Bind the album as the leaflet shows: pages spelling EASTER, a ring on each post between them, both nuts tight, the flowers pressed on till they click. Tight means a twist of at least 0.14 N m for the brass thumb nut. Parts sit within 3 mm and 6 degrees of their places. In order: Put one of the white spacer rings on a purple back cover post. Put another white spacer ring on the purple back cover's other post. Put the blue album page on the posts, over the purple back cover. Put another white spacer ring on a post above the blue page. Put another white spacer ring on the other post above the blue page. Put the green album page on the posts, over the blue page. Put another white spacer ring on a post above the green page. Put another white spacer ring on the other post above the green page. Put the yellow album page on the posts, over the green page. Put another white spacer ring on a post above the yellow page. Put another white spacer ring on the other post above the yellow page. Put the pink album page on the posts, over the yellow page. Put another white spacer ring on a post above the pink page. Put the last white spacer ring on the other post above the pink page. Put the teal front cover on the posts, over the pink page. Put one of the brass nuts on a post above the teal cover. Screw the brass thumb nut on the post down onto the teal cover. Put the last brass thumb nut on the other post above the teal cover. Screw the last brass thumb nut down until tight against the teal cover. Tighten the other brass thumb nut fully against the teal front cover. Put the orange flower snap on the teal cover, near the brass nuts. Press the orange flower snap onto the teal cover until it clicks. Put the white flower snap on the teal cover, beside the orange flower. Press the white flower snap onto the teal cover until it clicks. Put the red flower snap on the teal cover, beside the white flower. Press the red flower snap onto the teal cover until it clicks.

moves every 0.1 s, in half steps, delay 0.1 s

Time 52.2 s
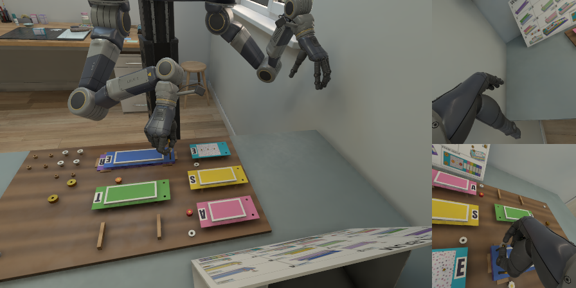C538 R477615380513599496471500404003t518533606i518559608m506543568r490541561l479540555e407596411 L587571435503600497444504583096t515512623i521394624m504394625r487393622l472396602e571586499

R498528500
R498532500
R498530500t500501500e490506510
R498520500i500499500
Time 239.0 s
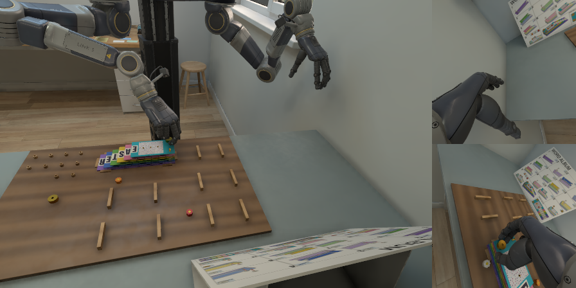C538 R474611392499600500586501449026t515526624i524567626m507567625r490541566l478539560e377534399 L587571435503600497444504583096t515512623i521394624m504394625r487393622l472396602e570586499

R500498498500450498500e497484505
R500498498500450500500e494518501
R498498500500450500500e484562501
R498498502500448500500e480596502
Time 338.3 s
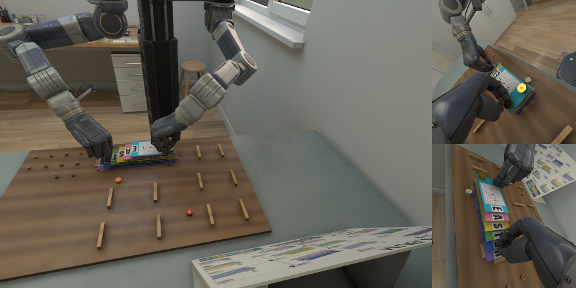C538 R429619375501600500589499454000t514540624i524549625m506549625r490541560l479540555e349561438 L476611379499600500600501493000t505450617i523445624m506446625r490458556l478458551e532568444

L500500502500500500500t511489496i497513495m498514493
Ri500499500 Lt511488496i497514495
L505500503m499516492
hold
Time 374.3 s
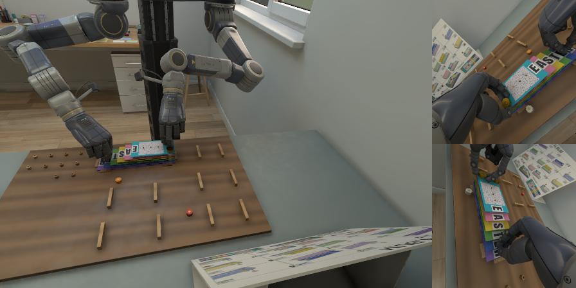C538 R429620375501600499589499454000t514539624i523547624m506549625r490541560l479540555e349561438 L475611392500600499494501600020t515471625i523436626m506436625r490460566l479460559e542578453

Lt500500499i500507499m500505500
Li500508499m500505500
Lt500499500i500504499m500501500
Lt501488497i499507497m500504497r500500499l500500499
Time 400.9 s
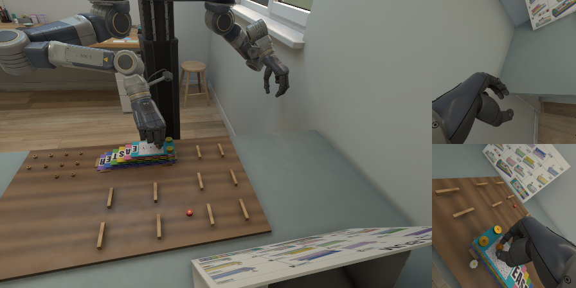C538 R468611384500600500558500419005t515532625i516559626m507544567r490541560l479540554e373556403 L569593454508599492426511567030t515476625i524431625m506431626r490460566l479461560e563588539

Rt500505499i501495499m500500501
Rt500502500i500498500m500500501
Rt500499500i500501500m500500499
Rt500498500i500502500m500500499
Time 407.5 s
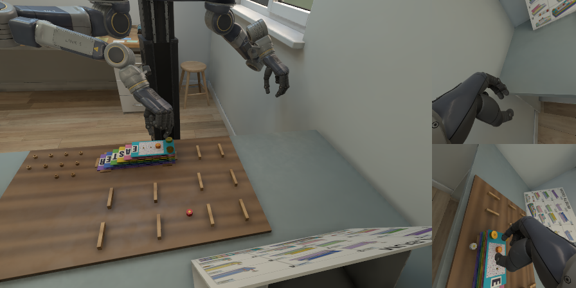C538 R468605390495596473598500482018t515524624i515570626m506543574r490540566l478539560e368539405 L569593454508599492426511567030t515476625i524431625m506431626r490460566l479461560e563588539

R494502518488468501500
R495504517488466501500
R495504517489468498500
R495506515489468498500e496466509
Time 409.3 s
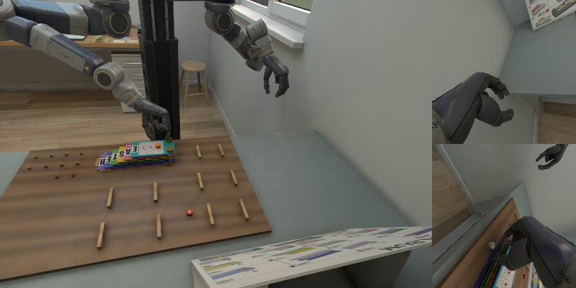C538 R466616398518588457592500539016t515526624i515570626m506543574r490540566l478539560e364535409 L568593454508599492426511567030t515476625i524431625m506431626r490460566l479461560e563588539

R501526504500500498500
R500528502
R498522502
R498514502
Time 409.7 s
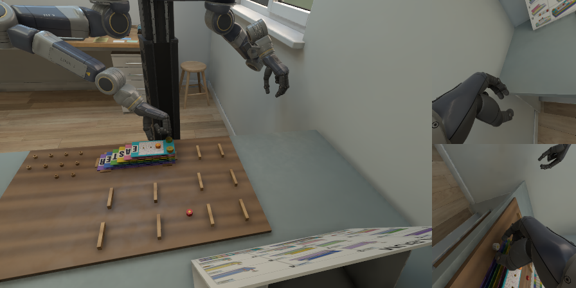C538 R467620398519588457592500539016t515526624i515570626m506543574r490540566l478539560e364541410 L568593454508599492426511567030t515476625i524431625m506431626r490460566l479461560e563588539

R498506502
R500502500
Ri499499500
Rt500504500i499497500
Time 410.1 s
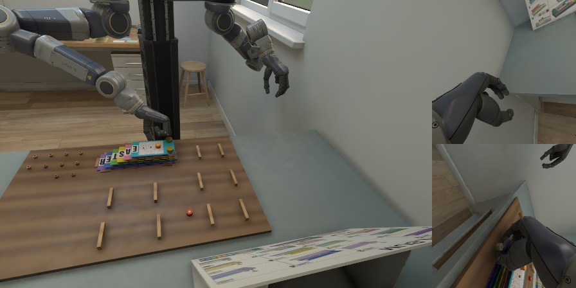C538 R467622398519588457592499539016t515526624i515570625m506543574r490540566l478539560e364543410 L568593454508599492426511567030t515476625i524431625m506431626r490460566l479461560e563588539

Ri500497500
Ri500496500
Rt501503500i501495500
Rt500503500
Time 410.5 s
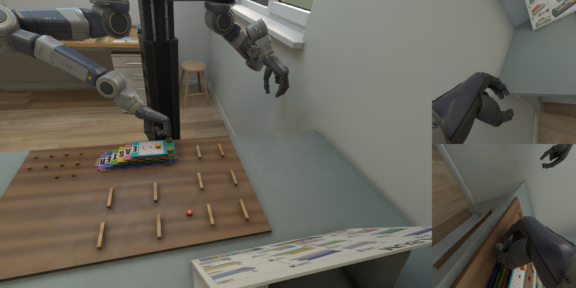C538 R467622398519588457592499539011t515530624i515568626m506543574r490540566l478539560e364543410 L569593454508599492426511567030t515476625i524431625m506431626r490460566l479461560e563588539

Ri501494500
Rt500503501i501493500
Rt500503500i501493499
Rt500504500i501492499
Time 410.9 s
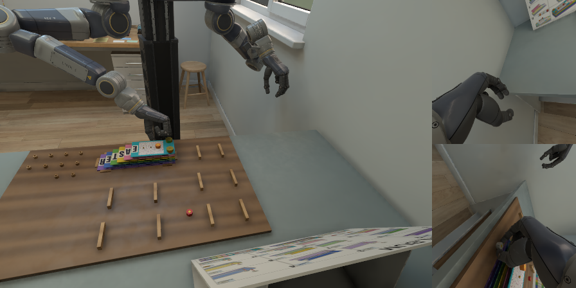C538 R467622398519588457592499539006t515533625i515563626m506543574r490540566l478539560e364543410 L569593454508599492426511567030t515476625i524431625m506431626r490460566l479461560e563588539

Rt500501500i500496499
Rt501506498i501492498m500500499r500500499l501500499
Rt501508497i501490497m500500497r500500497l501500497
hold
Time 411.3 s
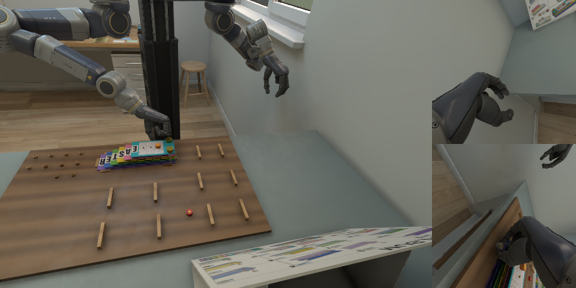C538 R467622398519588457592499539004t515534625i515561626m506543574r490540565l479539559e364543410 L569593454508599492426511567030t515476625i524431625m506431626r490460566l479461560e563588539

Rt501508498m500500497r500500497l501500497
Rm500500497r500500497l500500497
Rm500500497
Rm500500497r500500497l500500498
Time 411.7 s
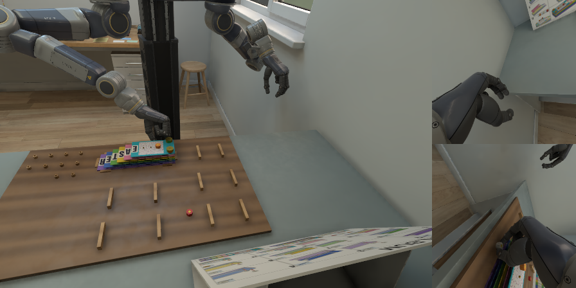C538 R467622398519588457592499539003t515534624i515561626m506544570r490540561l479539555e364543410 L569593454508599492426511567030t515476625i524431625m506431626r490460566l479461560e563588539

hold
R498496500m500500497r500501498l500501498
R498488500
R498470502t500506499i501492498m500500497
R501450504t500505499i501494498m500500499r500502500
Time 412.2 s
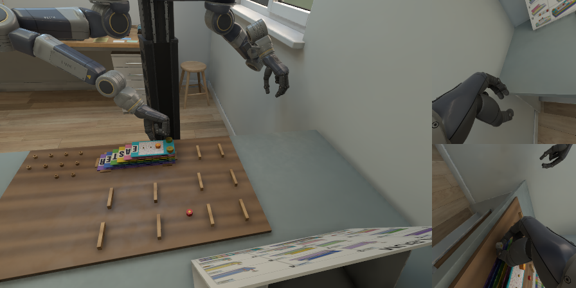C538 R466621398519588457592500539003t515534624i515560626m507544566r490540558l478540553e364542410 L568593454508599492426511567030t515476625i524431625m506431626r490460566l479461560e563588539

R500442502500504500500m500500501r500501501l500500501
R500448500500516500500m500500502
R499462496500528500500i501495499m500500502r500500501l501500502
R499476494500534500500
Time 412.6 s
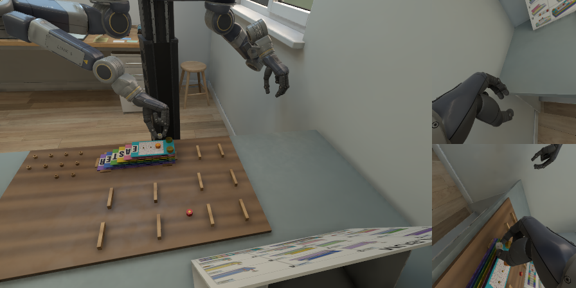C538 R466610398516588456594500534004t514533625i516560626m507544566r490542559l478540553e363535411 L569593454508599492426511567030t515476625i524431625m506431626r490460566l479461560e563588539

R498484490500536500500
R499486488498538500500
R499488488498538500500
R498490488500538500500
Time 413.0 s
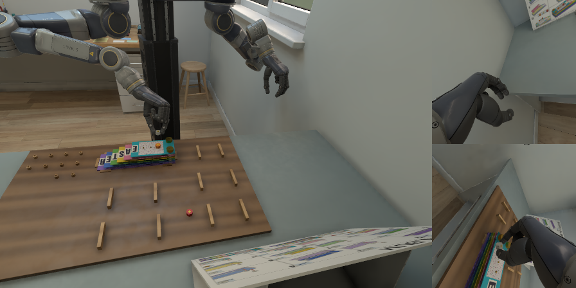C538 R466606395504588453600500508004t514533625i516560626m507544567r490542560l479540555e361550413 L568593454508599492426511567030t515476625i524431625m506431626r490460566l479461560e563588539

R497492486500538500500
R497496486498538500500
R497498484498538500500e539530473
R497498484500538500500t502507498r500500501
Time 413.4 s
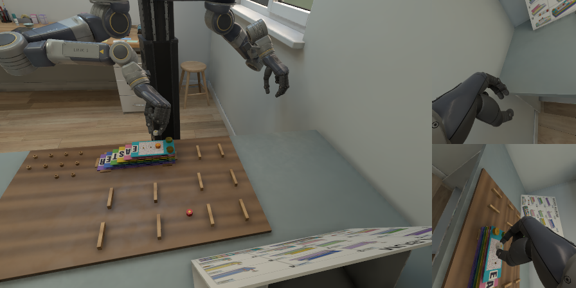C538 R465605392490588454598500479004t514533625i516560626m507544567r490542560l479540555e367561410 L568593454508599492426511567030t515476625i524431625m506431626r490460566l479461560e563588539

R499498484500536500500t502506498
R497500484500536500500
R497500484498538502500
R497500484498538502500m500500501
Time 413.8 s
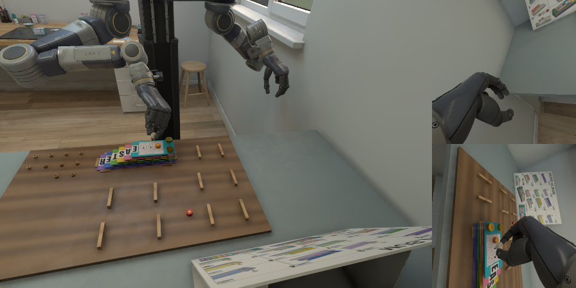C538 R464604388477589460586499449004t516534624i516561626m507544567r490542561l479540555e378567403 L569593454508599492426511567030t515476625i524431625m506431626r490460566l479461560e563588539

R497500484500536500500
R496500482500538500500e546510478
R497502486500534500500
R498504490498528502500
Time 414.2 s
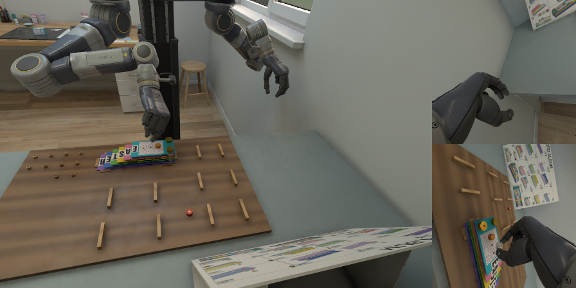C538 R463605385467589467570500429004t516534624i516561626m507544568r490542561l479540555e386570400 L569593454508599492426511567030t515476625i524431625m506431626r490460566l479461560e563588539

R499506496498520500500
R500506500500512500500
R498506500
R498502500500502500500
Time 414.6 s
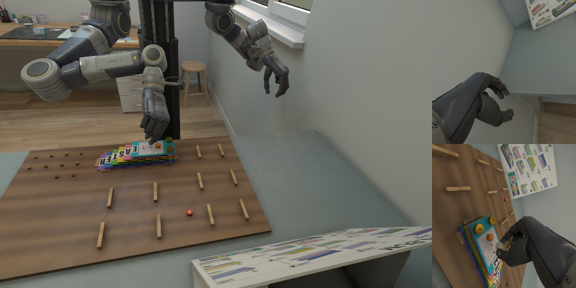C538 R463606383462588473558500419004t516534624i516561626m507544568r490542561l479540555e392572398 L569593454508599492426511567030t515476625i524431625m506431626r490460566l479461560e563588539

hold
hold
hold
R498500502
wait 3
R500508500
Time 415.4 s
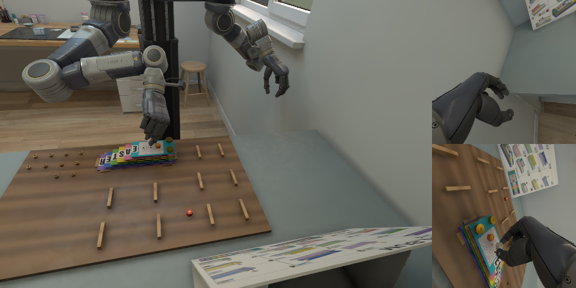C538 R462606383462588473557500418004t516534624i516561626m507544568r490542561l479540555e392572398 L569593454508599492426511567030t515476625i524431625m506431626r490460566l479461560e563588539

R500516498
R498514498
R498510500
R498508500
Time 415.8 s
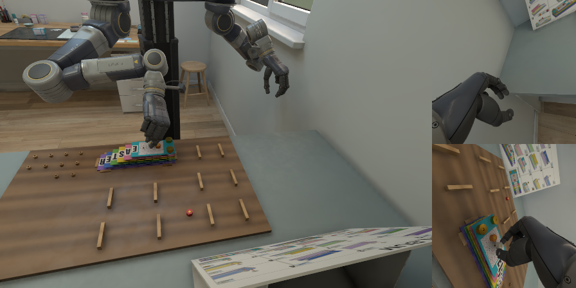C538 R463609383462588473557500418004t516534624i516561626m507544568r490542561l479540555e392573398 L569593454508599492426511567030t515476625i524431625m506431626r490460566l479461560e563588539

R500504500
hold
R500500502
R498500502
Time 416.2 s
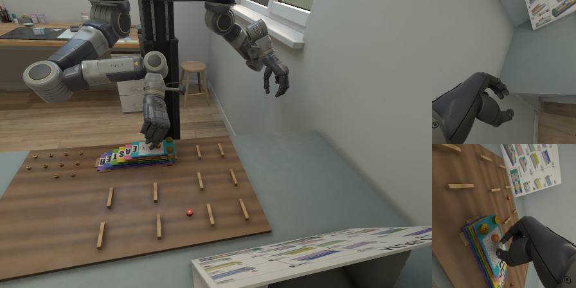C538 R463610383462588473557500418004t516534624i516561626m507544568r490542561l479540555e391574399 L569593454508599492426511567030t515476625i524431625m506431626r490460566l479461560e563588539

hold
R498500502
R498502502
hold
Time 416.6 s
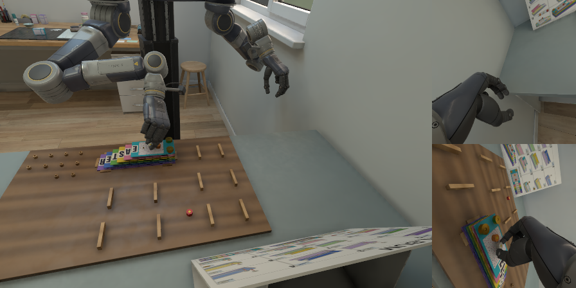C538 R463610383462588473557500418004t516534624i516561626m507544568r490542561l479540555e391574399 L569593454508599492426511567030t515476625i524431625m506431626r490460566l479461560e563588539

hold
R498500500
hold
hold
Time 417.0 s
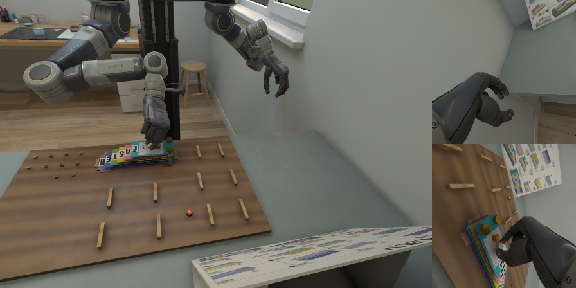C538 R463611383462588473557500418004t516534624i516561626m507544568r490542561l479540555e391574399 L569593454508599492426511567030t515476625i524431625m506431626r490460566l479461560e563588539

Rt500504499i501495499
Rt500501500i500498500
Rt500499500i500501500
Rt500498500i499502500
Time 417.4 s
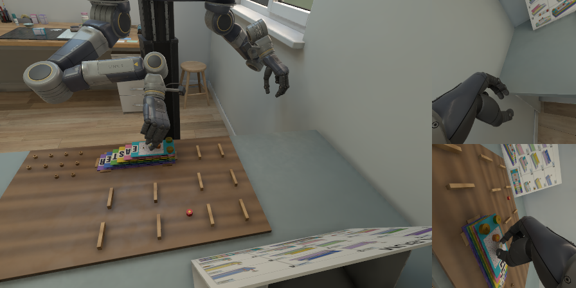C538 R463611383462588473557500418004t515533624i516561626m507544568r490542561l479540555e391574399 L569593454508599492426511567030t515476625i524431625m506431626r490460566l479461560e563588539

Rt500497500i499503500
Rt500496500i499504500
Rt500498500i500503499m500500501r500500501l500500501
Rm500499503r500500502l500499502
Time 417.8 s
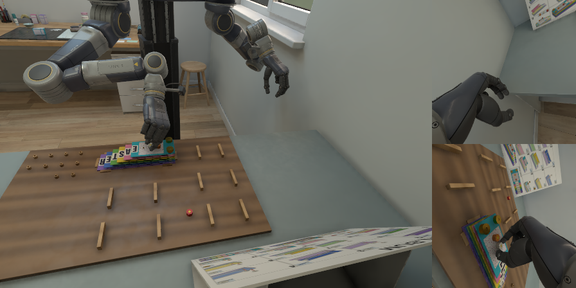C538 R462611383462588473557500418009t515530625i515564626m507544568r490542561l479540555e391574399 L569593454508599492426511567030t515476625i524431625m506431626r490460566l479461560e563588539

Ri500500499m500499504l500499503
Rr499500502
R498500502502500498500m499500502r499500502l500500502
R498498500508500490500m499501502l500500502
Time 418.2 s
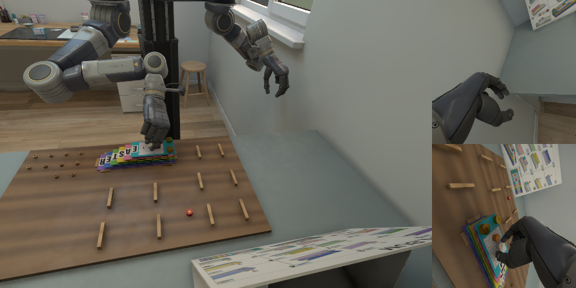C538 R462611383462588473557500418010t515529624i515565625m507543572r490542563l479539558e391574399 L569593454508599492426511567030t515476625i524431625m506431626r490460566l479461560e563588539

R496494499514500481500r500500502e457506521
R493492497517500474500i500499500r500499501
R491494498519500473500m500500501r500499501
R493494497519500473500
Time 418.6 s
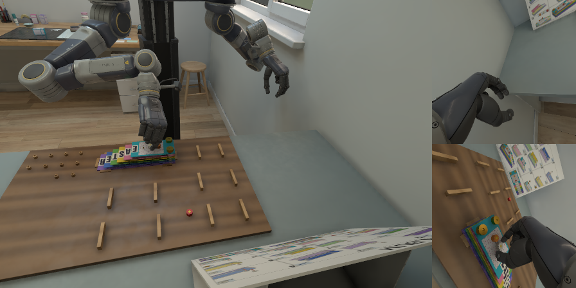C538 R462610383473595481557500418010t515529624i515565625m506544574r490541565l478539560e384576403 L569593454508599492426511567030t515476625i524431625m506431626r490460566l479461560e563588539

R495494497519500473500r500499501
R494494499519500473500
R494496499517500474500e466514542
R496496499509500484500
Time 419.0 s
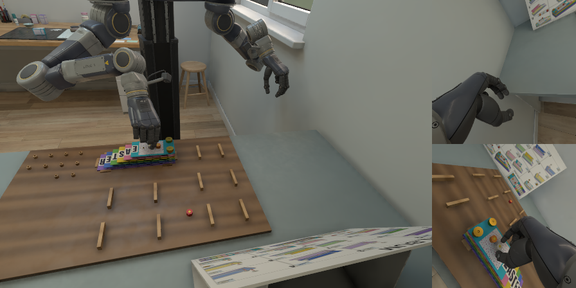C538 R462609383493600496557501418010t515529624i515564625m506543574r490540566l478539560e375580413 L569593454508599492426511567030t515476625i524431625m506431626r490460566l479461560e563588539

hold
hold
hold
hold
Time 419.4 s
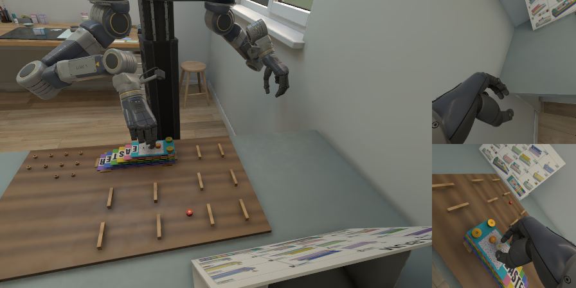C538 R462609382500600500557500418010t515529624i515564625m506543574r490540566l478539560e372581416 L568593454508599492426511567030t515476625i524431625m506431626r490460566l479461560e563588539

hold
R498494502
R500490500t500504500i500496500
Rt500505500
R503498497t500505500i500495500
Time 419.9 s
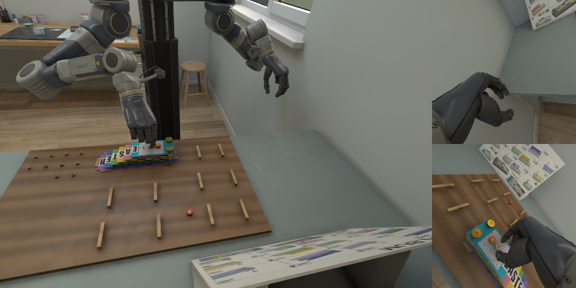C538 R462608382500600499557500418009t515530624i515564625m506543574r490540566l478539560e372581416 L568593454508599492426511567030t515476625i524431625m506431626r490460566l479461560e563588539

R505498495t500505500i501495500
R503498495t500505500i501495500
R503498497t500505500i501495500
R503498497t499505500i500495500
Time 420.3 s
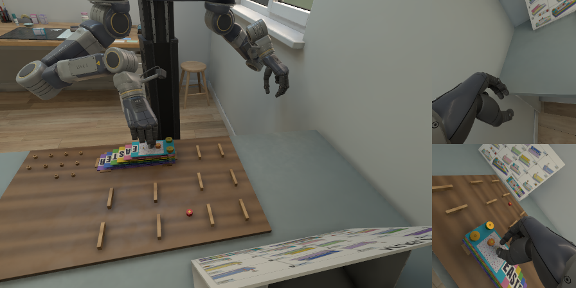C538 R463608381500600500557500418000t515537625i516557626m506544574r490540566l478539560e373580415 L569593454508599492426511567030t515476625i524431625m506431626r490460566l479461560e563588539

R502500500t499505500i500495500
R500502500t500503499i500497499
R498506502t501508497i501492497m500500497r500501498l500500498
R498508502t501509497i502491497r500500497l501500497
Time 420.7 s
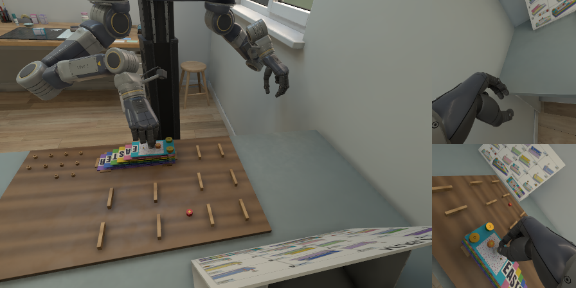C538 R464608381500600499557500418000t515540625i516552626m506544574r490540566l478539560e374581414 L569593454508599492426511567030t515476625i524431625m506431626r490460566l479461560e563588539

R498510502t501505499i501497499m500500497
R498514500t501503500i500499500r500500498
R498518500t500502499i499501500m500500501r500500501l500500501
R498520500t500504499i500498500
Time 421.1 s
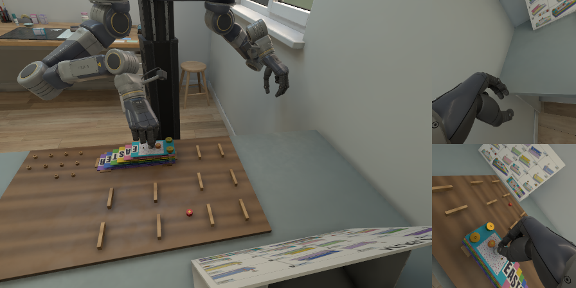C538 R464609381500600499557499418000t515540625i517551625m506544571r490540563l479539557e374581415 L569593455508599492426511567030t515476625i524431625m506431626r490460566l479461560e563588539

R498522500t501508497i502493497m500500499r500501499l500501500
R498524498t501509497i502492497m500500497r500500497l500500498
R498526498r500500497l501500498
Rm500500497r500500497l501501498
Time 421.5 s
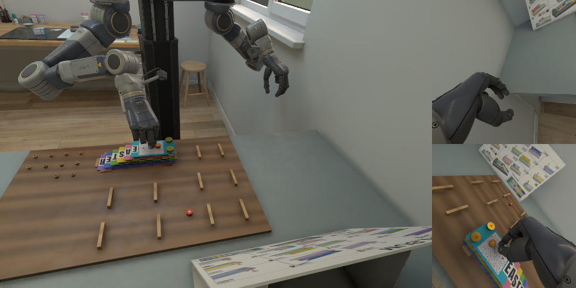C538 R464609381500600499558499418000t514542624i518552626m506544570r490541563l479540557e374581415 L568593455508599492426511567030t515476625i524431625m506431626r490460566l479461560e563588539

Rt502507498i501492498m500500497r500500497l501501498
Rt502506498m500500497r500501497l500500498
R499522494i501493497m500500497l500500498
R499512496m500501498l500501498
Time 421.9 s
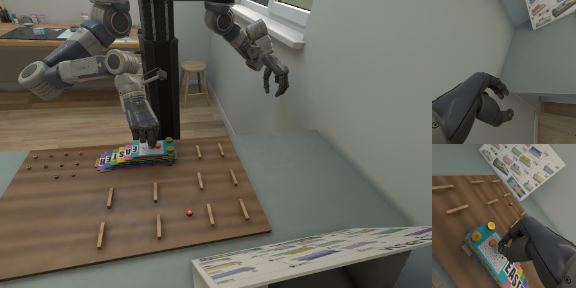C538 R464609382500600499558499418000t514543624i518552626m506544567r490540559l479540554e374581415 L568593455508599492426511567030t515476625i524431625m506431626r490460566l479461560e563588539

R501500494t501506498r500501499l500501499
R508486482t501500499i500499500m500500502r500500501l500500501
R522474467t500489500i498510501m500500506r500499504l500500503
R536476449t500482500i498517501m500499508l500499503e537472453
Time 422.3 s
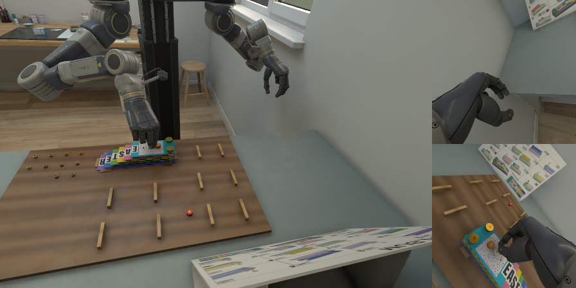C538 R465608379500600500557500418000t514542624i518553626m506544565r490541558l478541553e375580413 L569593454508599492426511567030t515476625i524431625m506431626r490460566l479461560e563588539

R549488434t500483500i498516500m500500507r500498504e547472451
R554494425t500490500m500499503r500499503l500500502e554476454
R555498421t500497500m500500502r500500502l500500502e557480459
R555500421i499502500r500500502e560480463
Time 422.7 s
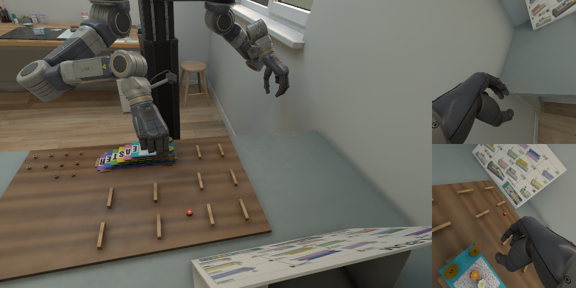C538 R474605365499600500557500418017t514524624i516569626m506544574r490539563l478540556e385575402 L569593454508599492426511567030t515476625i524431625m506431626r490460566l479461560e563588539

R553498423t500501501i499501500r500500502l500500502e560480467
R553498423r500501502e563476468
R555500423l501499502
R553508423
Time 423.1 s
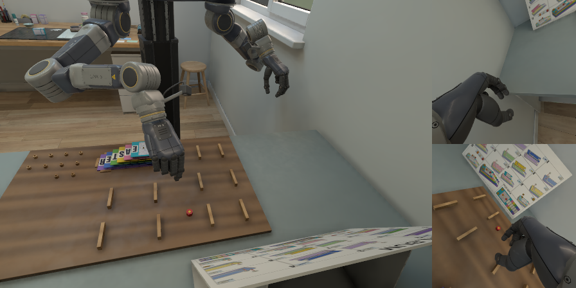C538 R486605348499600500558501418018t514524624i515570626m506543575r490539566l478540558e398570394 L569593454508599492426511567030t515476625i524431625m506431626r490460566l479461560e563588539

R549520430
R532534450t501501500
R515546474
R504540491
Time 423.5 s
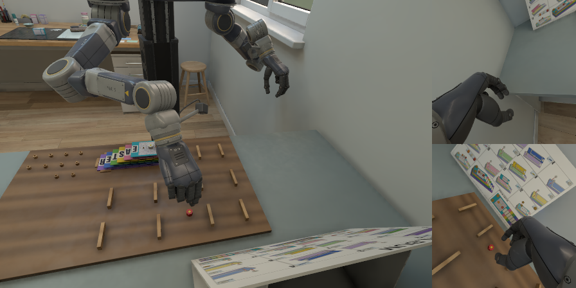C538 R497609333499600500558501418017t515525625i515570626m506544575r490540566l479539560e412567391 L569593454508599492426511567030t515476625i524431625m506431626r490460566l479461560e563588539

R500524500
R498512502
Re500496498
hold
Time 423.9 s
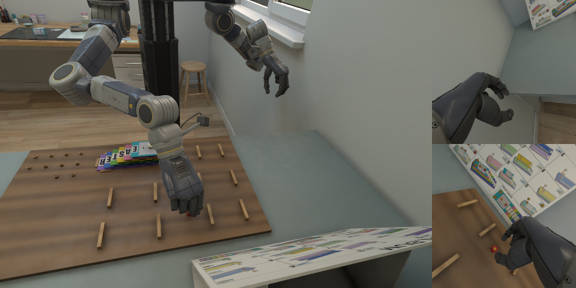C538 R498616332500600500558500418017t515525625i515570626m506544575r490540566l479539560e414570392 L568593454508599492426511567030t515476625i524431625m506431626r490460566l479461560e563588539

hold
hold
R499512504502500498500
R499524506
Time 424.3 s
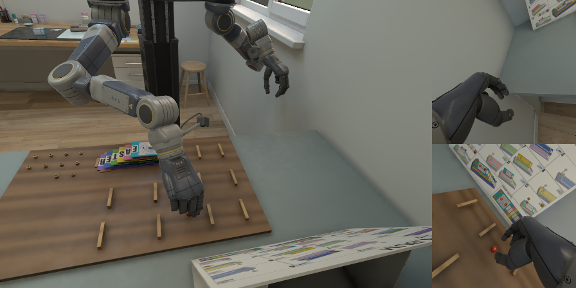C538 R498616332500600500557500418017t515525625i515570626m506544575r490540566l479539560e414569392 L569593454508599492426511567030t515476625i524431625m506431626r490460566l479461560e563588539

R499526504
R498522502
R498514502
R498506500
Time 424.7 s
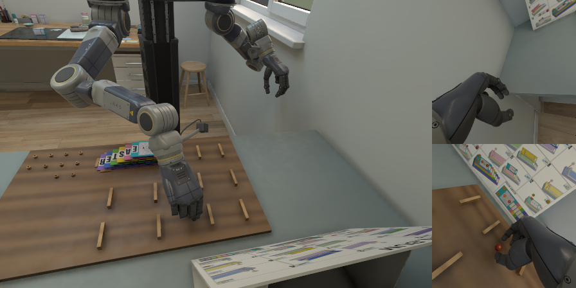C538 R498621332500600500557500418017t515525625i515570626m506544575r490540566l479539560e414572393 L569593454508599492426511567030t515476625i524431625m506431626r490460566l479461560e563588539

R498502500
R498500502
Rt500504500i500496500
Rt500505500i500495500
